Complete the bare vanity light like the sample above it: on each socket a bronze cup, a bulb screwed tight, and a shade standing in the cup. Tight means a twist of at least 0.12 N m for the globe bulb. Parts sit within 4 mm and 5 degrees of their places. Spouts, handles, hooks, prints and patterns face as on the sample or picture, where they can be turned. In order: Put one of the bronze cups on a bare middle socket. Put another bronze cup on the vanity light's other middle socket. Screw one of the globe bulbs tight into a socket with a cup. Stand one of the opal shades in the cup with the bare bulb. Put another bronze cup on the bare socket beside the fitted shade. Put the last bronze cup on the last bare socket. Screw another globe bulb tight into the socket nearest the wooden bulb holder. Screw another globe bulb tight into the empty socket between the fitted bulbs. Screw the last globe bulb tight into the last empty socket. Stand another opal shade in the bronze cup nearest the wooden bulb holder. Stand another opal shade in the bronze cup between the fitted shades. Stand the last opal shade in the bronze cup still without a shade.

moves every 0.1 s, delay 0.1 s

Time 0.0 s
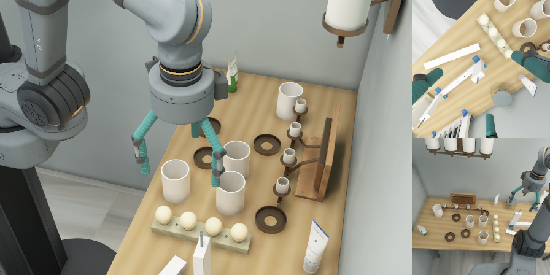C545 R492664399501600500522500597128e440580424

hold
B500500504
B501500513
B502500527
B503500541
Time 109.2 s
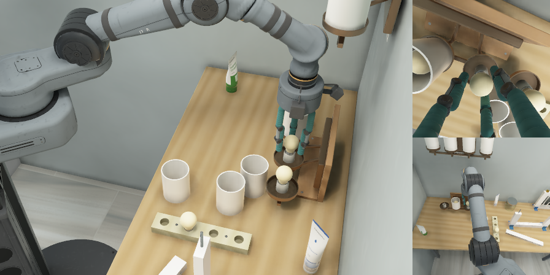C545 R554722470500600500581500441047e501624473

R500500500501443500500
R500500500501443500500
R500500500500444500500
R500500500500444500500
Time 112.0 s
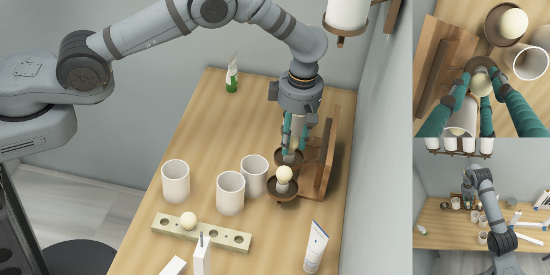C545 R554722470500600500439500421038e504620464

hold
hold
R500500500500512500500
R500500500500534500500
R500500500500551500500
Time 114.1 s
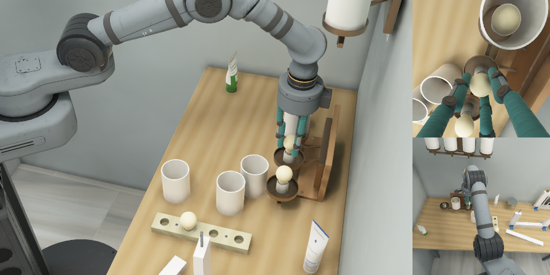C545 R555723470501600501577499564037e502621471

R500500500499556501500
R500500500499556501500
R500500500499557500500
R500500500499557500500
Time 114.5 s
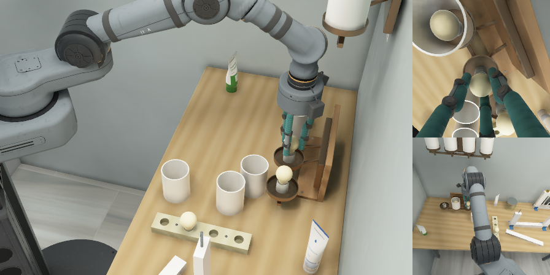C545 R555723470500600500599500486037e502623472

R500500500499556501500
R500500500499556501500
R500500500499556500500
R500500500499557500500
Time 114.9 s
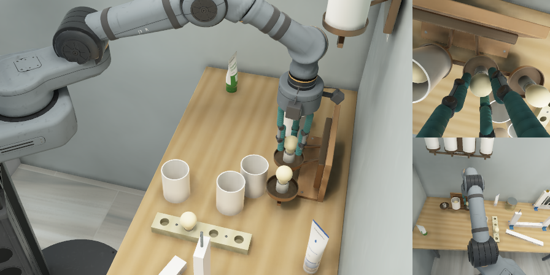C545 R555723470500600500556500417037e501625474

R500500500499556501500
R500500500499544501500
R500500500499522500500
hold
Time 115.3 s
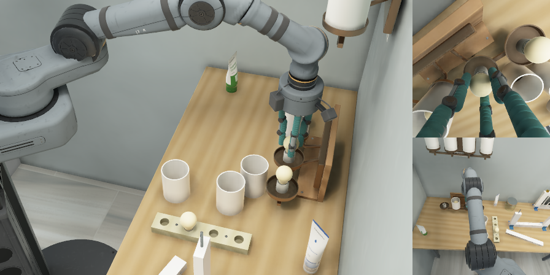C545 R555723470500600500482500402037e500628475

hold
R500500500500499500509
hold
hold
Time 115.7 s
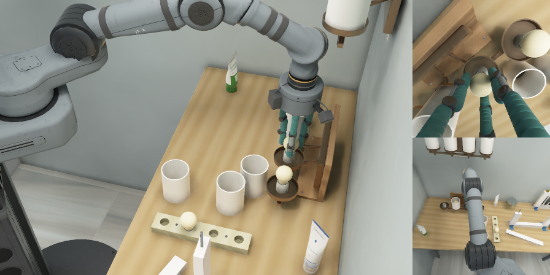C545 R555723470500600500478500403038e500628475

hold
R499500500500496501500
R499500500500477501500
R500500500500456500500
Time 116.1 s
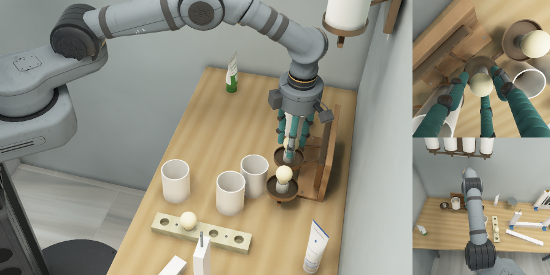C545 R554723470500600500480500402046e500628475

R500500500500446500500
R500500501500444500500
R501500500501443500500
R500500500501443500500
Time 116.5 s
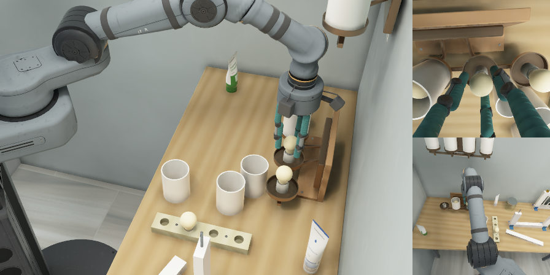C545 R554723470500600499550500413046e501625474

R500500499501444500500
R500499500501444500500
R500499500501444500500
R500500500500443500500
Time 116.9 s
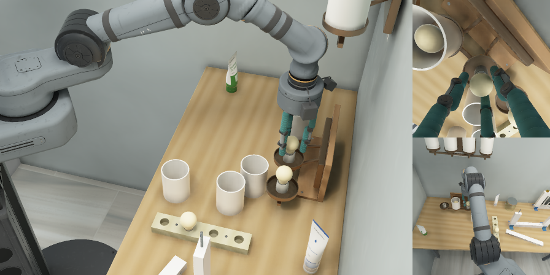C545 R555723470500600500598500479046e502623472

R500500500500443500500
R500500500501444500500
R500500500501444500500
R500500499500444500500
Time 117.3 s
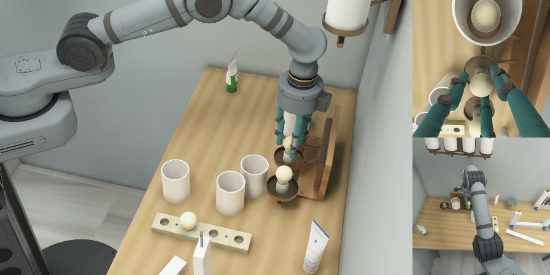C545 R555723470500600500581500559046e503621471

R500500500500443500500
R499500500501444501500
R500500500501444501500
R501500500501444500500
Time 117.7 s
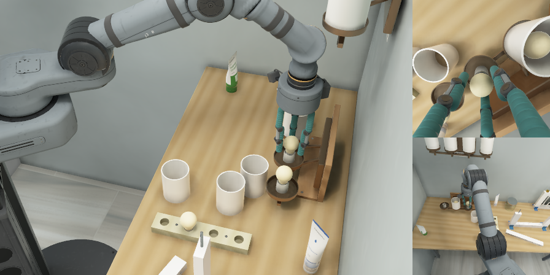C545 R554723470500600500510500599046e503620469

R500500500500443500500
R500500500500443500500
R500500500501444500500
R500500500501444501500
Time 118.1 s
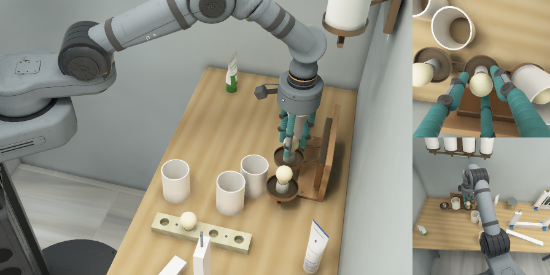C545 R555723470500600500433501574046e504619467

R500500500500444501500
R500500500500443500500
R500500500501444500500
R500500500501444500500
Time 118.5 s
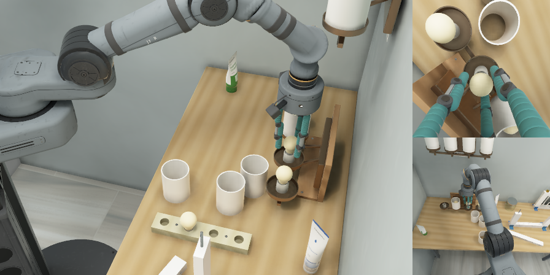C545 R555723470500600500400500500046e504619466

R500500500500444500500
R500500500500447500500
R500500500500466500500
hold
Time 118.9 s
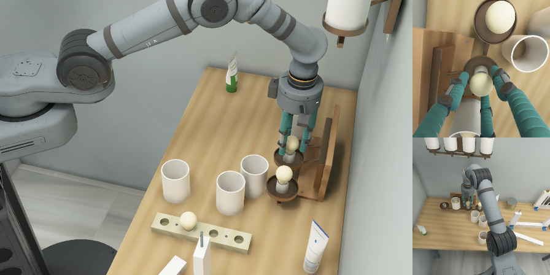C545 R554723470500600500431500428046e504620464

hold
R500500500500500500488
hold
hold
